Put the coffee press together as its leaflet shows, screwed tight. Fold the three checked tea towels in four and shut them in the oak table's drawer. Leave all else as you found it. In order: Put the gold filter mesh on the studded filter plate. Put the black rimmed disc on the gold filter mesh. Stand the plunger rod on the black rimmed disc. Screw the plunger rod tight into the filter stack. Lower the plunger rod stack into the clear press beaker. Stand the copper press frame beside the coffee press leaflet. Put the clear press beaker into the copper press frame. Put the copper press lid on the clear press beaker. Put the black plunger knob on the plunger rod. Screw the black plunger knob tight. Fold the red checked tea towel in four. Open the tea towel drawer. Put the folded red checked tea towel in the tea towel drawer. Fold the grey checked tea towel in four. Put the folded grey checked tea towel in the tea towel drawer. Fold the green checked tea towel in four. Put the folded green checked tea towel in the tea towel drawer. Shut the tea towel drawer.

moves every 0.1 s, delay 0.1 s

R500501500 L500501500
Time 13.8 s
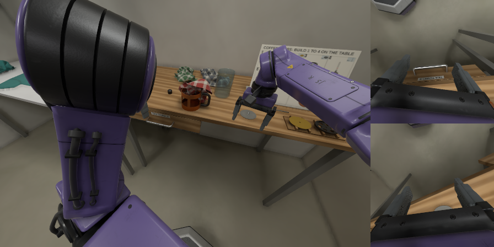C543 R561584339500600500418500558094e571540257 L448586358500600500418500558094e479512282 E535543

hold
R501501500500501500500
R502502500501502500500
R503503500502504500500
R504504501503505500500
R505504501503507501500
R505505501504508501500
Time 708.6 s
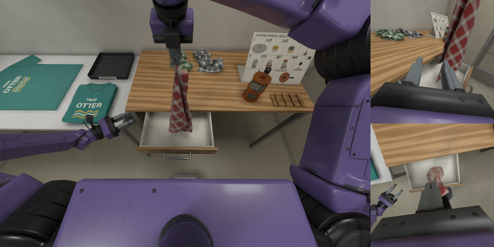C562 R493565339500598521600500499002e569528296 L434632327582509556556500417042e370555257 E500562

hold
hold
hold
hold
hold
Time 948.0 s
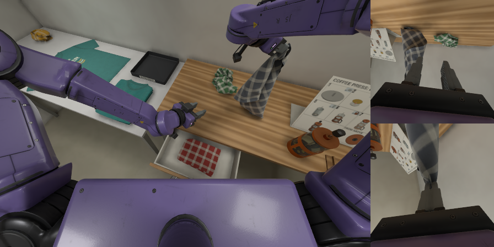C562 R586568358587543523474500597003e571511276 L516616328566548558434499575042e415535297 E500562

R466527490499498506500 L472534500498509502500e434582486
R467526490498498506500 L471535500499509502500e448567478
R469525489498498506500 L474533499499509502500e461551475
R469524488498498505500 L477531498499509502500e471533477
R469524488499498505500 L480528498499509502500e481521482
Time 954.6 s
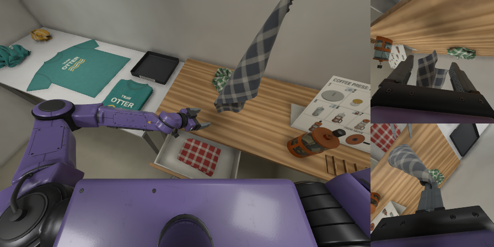C562 R560529345477591535449458575003e607521262 L524634328576551540453500588080e401585299 E500562

L500501499
hold
hold
hold
hold
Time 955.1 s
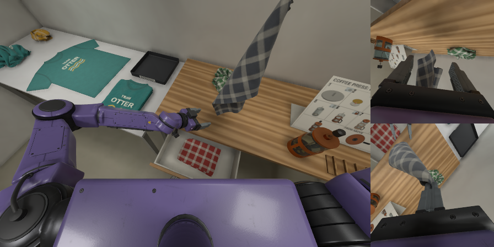C562 R560528345477591535449458575003e607521262 L524634328576551540453500589080e401585299 E500562

hold
hold
hold
hold
hold
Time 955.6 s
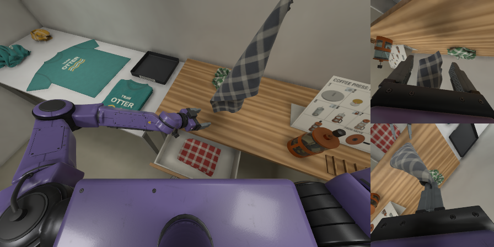C562 R560528345477591535449458575003e607521262 L524634328576551540453500589080e401585299 E500562

hold
hold
hold
hold
hold
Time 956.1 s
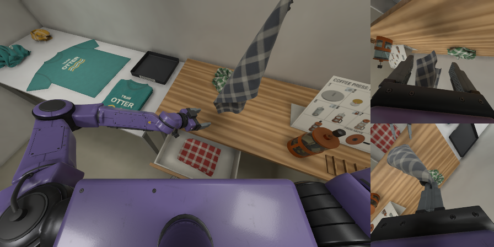C562 R560528345477591535449458575003e607521262 L524634328576551540453500589080e401585299 E500562

hold
hold
hold
hold
hold
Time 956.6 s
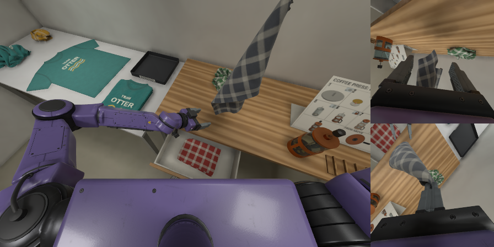C562 R560528345477591535449458575003e607521262 L524634328576551540453500589080e401585299 E500562

hold
hold
hold
hold
hold
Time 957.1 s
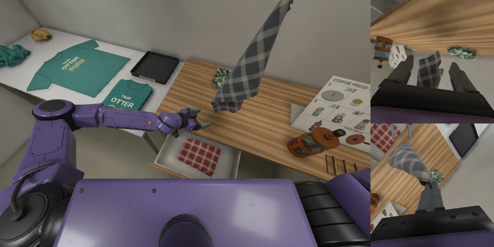C562 R560528345477591535449458575003e607521262 L524634328576551540453500589080e401585299 E500562

hold
hold
hold
hold
hold
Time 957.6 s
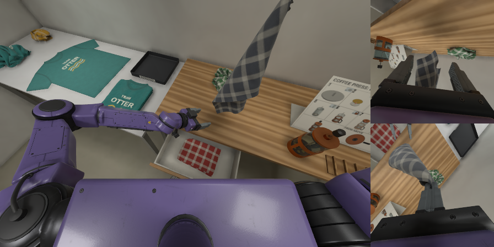C562 R560528345477591535449458575003e607521262 L524634328576551540453500589080e401585299 E500562

hold
hold
hold
hold
hold
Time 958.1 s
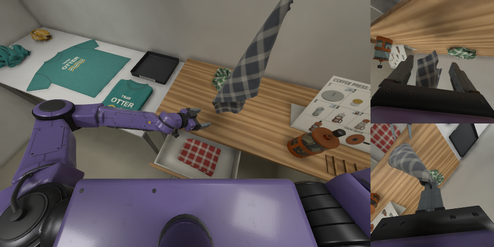C562 R560528345477591535449458575003e607521262 L524634328576551540453500589080e401585299 E500562

hold
hold
hold
hold
hold
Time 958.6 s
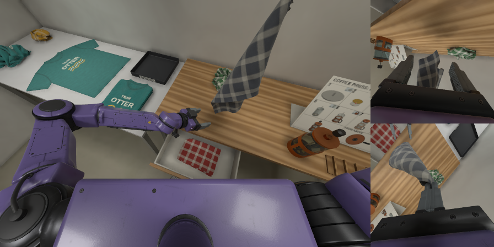C562 R560528345477591535449458575003e607521262 L524634328576551540453500589080e401585299 E500562

hold
hold
hold
hold
hold
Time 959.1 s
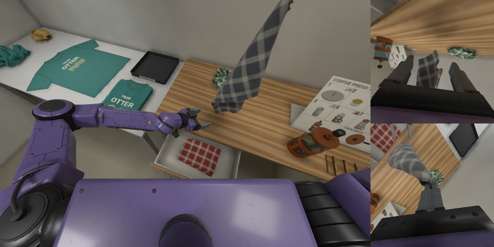C562 R560528345477591535449458575003e607521262 L524634328576551540453500589080e401585299 E500562

hold
hold
hold
hold
hold
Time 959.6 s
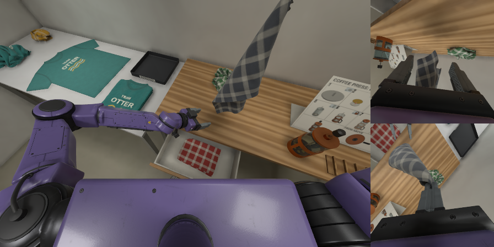C562 R560528345477591535449458575003e607521262 L524634328576551540453500589080e401585299 E500562

hold
hold
hold
hold
hold
hold
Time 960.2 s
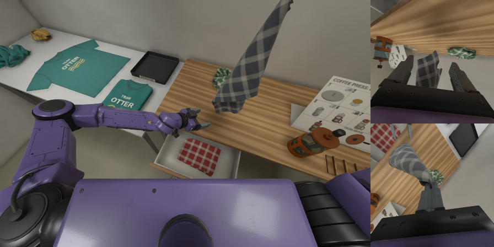C562 R560528345477591535449458575003e607521262 L524634328576551540453500589080e401585299 E500562

hold
hold
hold
hold
hold
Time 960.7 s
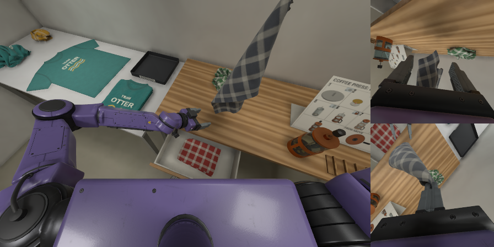C562 R560528345477591535449458575003e607521262 L524634328576551540453500589080e401585299 E500562

hold
L500500505500502499482
L500499511500505499500
L502498520500509499500
L504497525500513498500e509472509
L509497527500516497500e518466513
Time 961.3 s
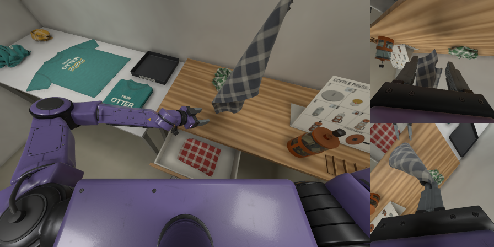C562 R560528345477591535449458575003e607521263 L524634331579550536458500591062e401582300 E500562

L512497527501517497500
L517498525501515497500
L521501522501512498500
L527505516501509498500
L533508511501507498500
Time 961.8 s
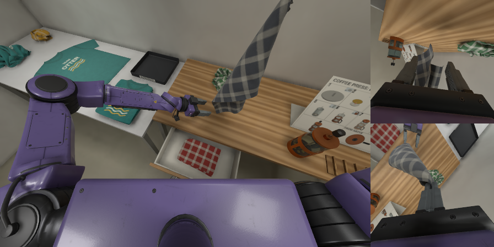C562 R560528345477591535449458575003e607521262 L530633342587546518479501598062e414566306 E500562

L537512505500505498500
L539514501500505499500
L534513498500504499500
L527511497
L515507497
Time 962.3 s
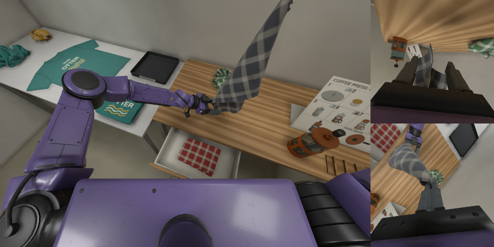C562 R560528345477591535449458575003e607521262 L545637345589544510489501599062e432567310 E500562

hold
hold
hold
hold
hold
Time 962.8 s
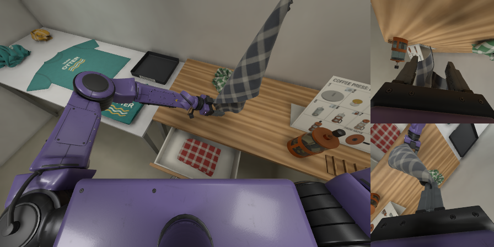C562 R560528345477591535449458575003e607521262 L549639344589544510489500599062e435569311 E500562

hold
hold
hold
hold
hold
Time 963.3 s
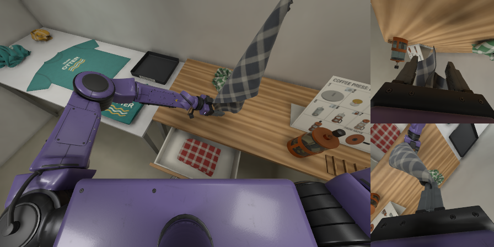C562 R560528345477591535449458575003e607521262 L549639344589544510489501599062e435569311 E500562

hold
hold
L500501500500500500466
hold
hold
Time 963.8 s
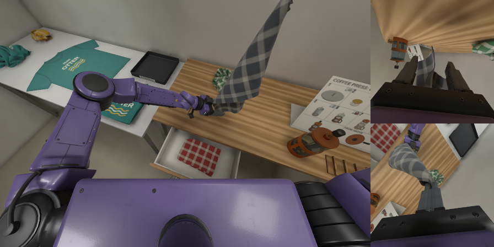C562 R560528345477591535449458575003e607521262 L549639344589544510489501599060e435569311 E500562

hold
L500501500500500500472
hold
hold
hold
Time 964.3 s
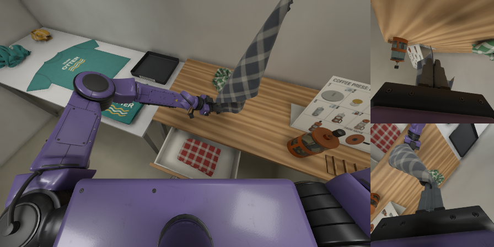C562 R560528345477591535449458575003e607521262 L549639344589544510489501599006e435569311 E500562

hold
hold
hold
hold
hold
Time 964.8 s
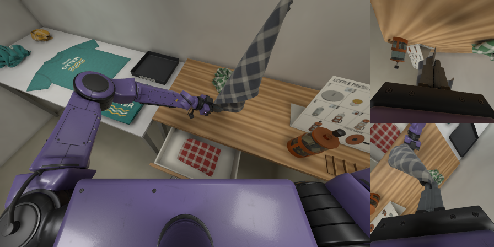C562 R560528345477591535449458575003e607521262 L549639344589544510489501599006e435570311 E500562

hold
hold
hold
hold
hold
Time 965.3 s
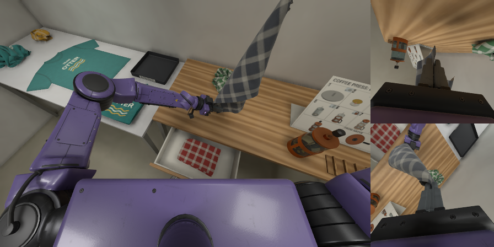C562 R560528345477591535449458575003e607521262 L549639344589544510489500599006e435569311 E500562

hold
hold
hold
hold
hold
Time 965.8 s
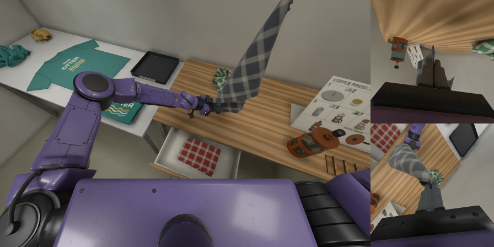C562 R560528345477591535449458575003e607521262 L549639344589544510489501599006e435569311 E500562

hold
hold
hold
hold
hold
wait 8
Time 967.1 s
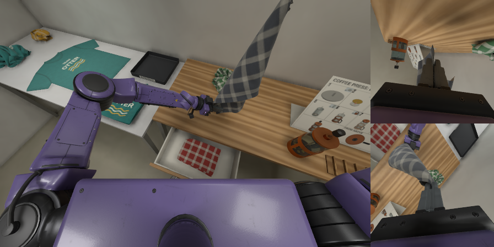C562 R560528345477591535449458575003e607521262 L549639344589544510489501599006e435570311 E500562

hold
hold
hold
hold
hold
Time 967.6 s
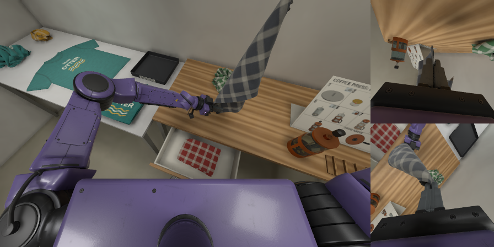C562 R560528345477591535449458575003e607521262 L549639344589544510489501599006e435569311 E500562

hold
hold
hold
hold
hold
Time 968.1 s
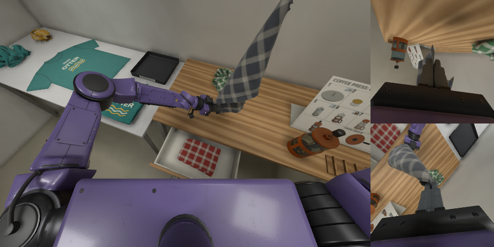C562 R560528345477591535449458575003e607521262 L549639344589544510489501599006e435570311 E500562

hold
hold
hold
hold
hold
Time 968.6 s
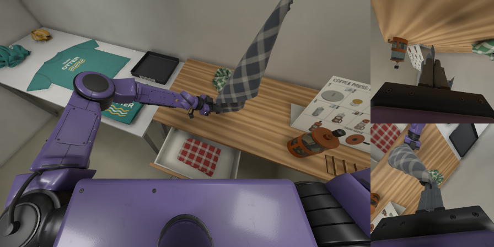C562 R560528345477591535449458575003e607521262 L549639344589544510489501599006e435569311 E500562

hold
hold
hold
hold
hold
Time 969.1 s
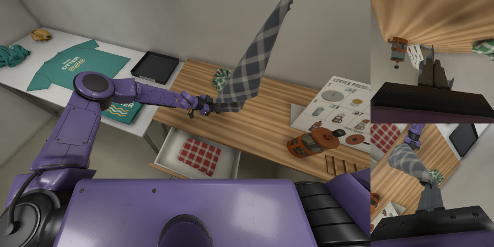C562 R560528345477591535449458575003e607521262 L549639344589544510489501599006e435570311 E500562

hold
R500501500 L500500500
R501504499 L498498500
R501507498e507507500 L495496500
R503509495e510510500 L489497500500499501500
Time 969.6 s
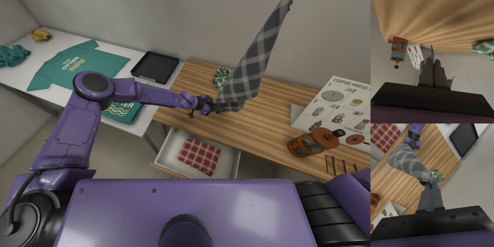C562 R560529345477591535449458575003e607521262 L549638344589544510489500599006e435569311 E500562

R505510493e512512499 L483498500500498502500
R507513491e515514495 L476496501499497503500
R508517489e518517495 L471493501499496504500
R509523487e521522494 L466489502499495505500
R511526485500500501500e523525492 L463487501499495505500
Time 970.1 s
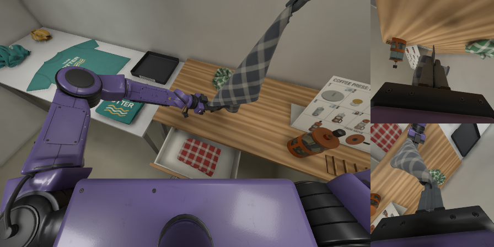C562 R563534342477591535449458575003e613526261 L540636345587547513485501599006e429565310 E500562

R512530484e523528490 L461484501499495505500
R513531483e523531491 L460482500499495505500
R513534483 L459480500499494505500
R513534483 L458479500499494506500
R513536483 L458478500499495506500
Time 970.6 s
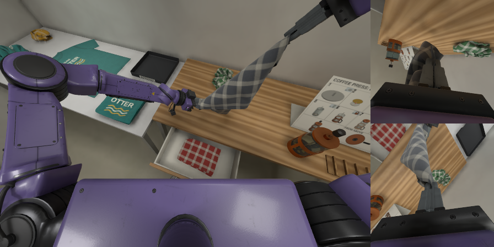C562 R568547335476590536450457575003e623538258 L523628345582553520477500597006e417552305 E500562

R513536483 L459476499499497506500
R513539483 L459474498499498506500
R513540483 L459472498498498506500e502448467
R513542483 L459470498498499506500e505449463
R513542482 L459468498498499506500e509452461
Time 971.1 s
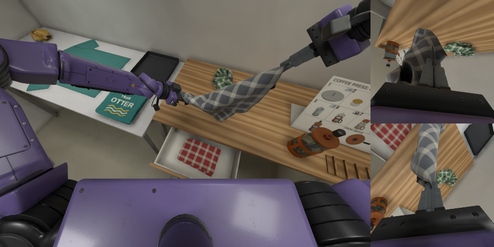C562 R573563328476590536450457575003e630553250 L505617345576560523472500596006e412532293 E500562

R512543483 L460466497498499506500e512455459
R512543483 L461465496498499506500e512460459
R512542484 L464466496498499506500e512466461
R511539486 L467468497498499505500e512472464
R509534488 L472473498498499505500e516477469
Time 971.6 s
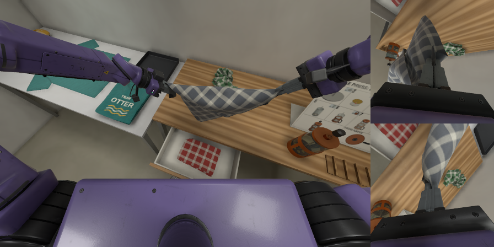C562 R579582321476590535450457575003e634571242 L488602343571567522470500595006e415514276 E500562

R507529490 L477477498e518482474
R505521493 L483483499499500503500
R504514495 L489488499
R502508498 L494494500
R501504499
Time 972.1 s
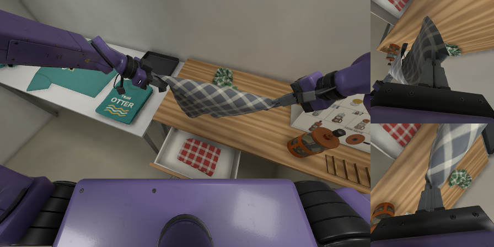C562 R581591317476590535450457575003e633582236 L480593342568570522469500595006e421506266 E500562

hold
hold
hold
hold
hold
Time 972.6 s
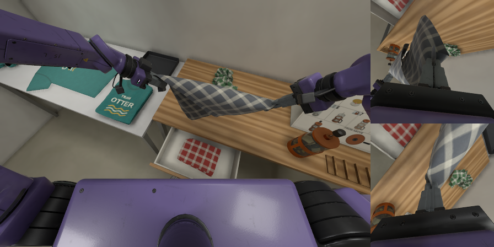C562 R582592317476590535450457575003e633583235 L480593343568570522469500595006e421506265 E500562

hold
hold
hold
hold
hold
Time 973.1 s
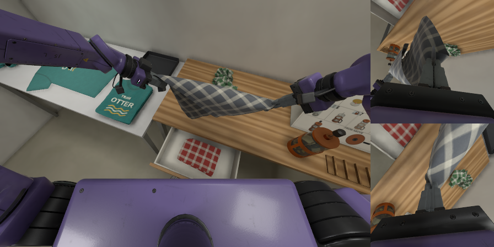C562 R582592317476590535450457575003e633583235 L480593343568570522469500595006e421506265 E500562

hold
hold
hold
hold
hold
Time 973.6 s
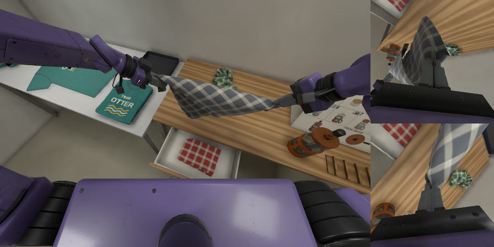C562 R582592317476590535450457575003e633583235 L480593343568570522469500595006e421506265 E500562

hold
hold
hold
hold
hold
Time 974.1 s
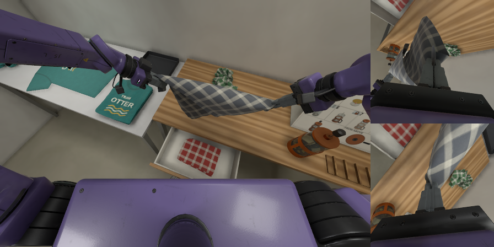C562 R582592317476590535450457575003e633583235 L480593343568570522469500595006e421506265 E500562

hold
hold
hold
hold
hold
hold
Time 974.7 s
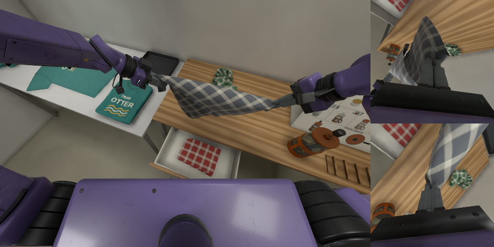C562 R582592317476590535450457575003e633583235 L480593343568570522469500595006e421506265 E500562

hold
R499501501 L499500500
R499501502 L498501501 B499500498
R498501504500499500500 L497501502 B498500495
R498500505 L496501503500499500500 B497500492
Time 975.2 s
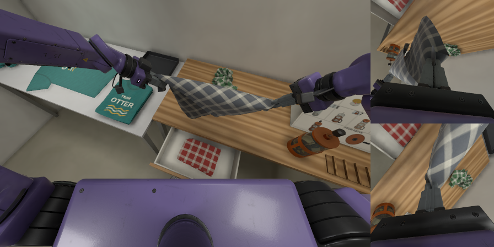C562 R581592318476590535450457575003e633583235 L479593343568570522469500595006e421506265 E500562

R498500507 L496500503 B496500490
R496500509501499500500 L494500504500498500500 B495500488
R494501512500498500500 L492500505500498500500 B494500486
R492501514 L489500506500498500500 B493500484
R490501517500497500500 L487500507500497500500 B492500482
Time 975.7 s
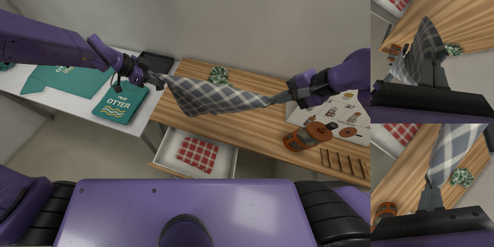C562 R580592321475591534448458574003e634579239 L477593345567571523467500595006e421506265 E500562

R488501519501497500500 L485501507500497500500 B491500481
R487501521501496500500 L484501507500496500500 B490500479
R485500522501496500500 L482501507500496500500 B490500478
R484500523501496500500 L480500507500495500500 B490500476
R482500525500495500500 L478500508500495500500e491502498 B489500475
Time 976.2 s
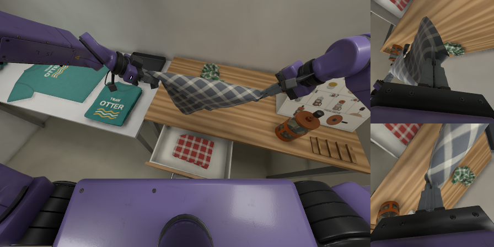C562 R574592330474591533444458571003e634568246 L471593348566571527463500593006e420507265 E500562

R480501526500495500500 L477501508500495499500 B489500475
R478501526500494500500 L476501507500495499500 B489500474
R477501527501495500500 L474501506500494500500 B489500474
R476501527501494500500 L474501506500494500500 B488500474
R476501526501494501500 L474500504500494500500 B488500475
